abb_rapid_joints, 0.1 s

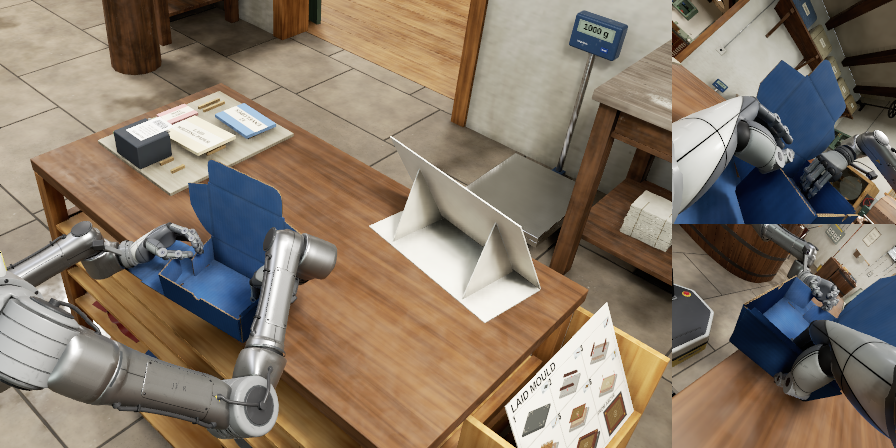R joints 38 25 -25 91 73 -92 -61, 621 -122 30, 7 1 -100, -24 97 -1, 3, tips 17 42 132, 25 62 135, 6 61 134, -11 60 131. L joints -1 13 -5 106 108 -33 -12, 574 98 91, 20 -98 3, -91 -20 -35, 7, tips 17 -43 133, 25 -66 135, 7 -66 135, -10 -70 132. Torso joints 794. Base. Camera -127 -976 1189, 58 52 -63, 69 -72 5
T_ROB_R: MoveAbsJ [37.6,25.1,-24.6,91.2,72.5,-92.5,-61.4], vmax, fine, tool0;
T_ROB_R: g_MoveTo 3.2;
T_ROB_R: Set_thumb [17.4,42.5,132.1];
T_ROB_R: Set_index [24.6,62.4,134.7];
T_ROB_R: Set_middle [6.3,61.3,133.7];
T_ROB_R: Set_ring [-11.1,59.9,131.3];
T_ROB_L: MoveAbsJ [-0.7,13.3,-5.2,105.6,108.5,-33.4,-12.2], vmax, fine, tool0;
T_ROB_L: g_MoveTo 7.3;
T_ROB_L: Set_thumb [17.3,-42.6,132.9];
T_ROB_L: Set_index [24.5,-66.1,135.2];
T_ROB_L: Set_middle [6.6,-66.0,134.8];
T_ROB_L: Set_ring [-9.9,-70.2,132.1];
Set_torso [794.5];
Set_base [0.0,0.0,0.0];

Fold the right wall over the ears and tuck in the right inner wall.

T_ROB_R: MoveAbsJ [37.5,25.1,-24.6,91.2,72.5,-92.5,-61.3], vmax, fine, tool0;
T_ROB_R: g_MoveTo 0.0;
T_ROB_R: Set_thumb [8.9,61.0,124.1];
T_ROB_R: Set_index [23.1,50.5,130.2];
T_ROB_R: Set_middle [6.4,54.3,129.7];
T_ROB_R: Set_ring [-11.0,56.4,129.9];
T_ROB_L: MoveAbsJ [-0.9,12.9,-5.2,105.0,108.6,-33.5,-12.6], vmax, fine, tool0;
T_ROB_L: g_MoveTo 13.8;
T_ROB_L: Set_thumb [16.1,-35.6,134.4];
T_ROB_L: Set_index [24.5,-66.2,135.2];
T_ROB_L: Set_middle [6.6,-66.1,134.8];
T_ROB_L: Set_ring [-11.5,-67.5,131.5];
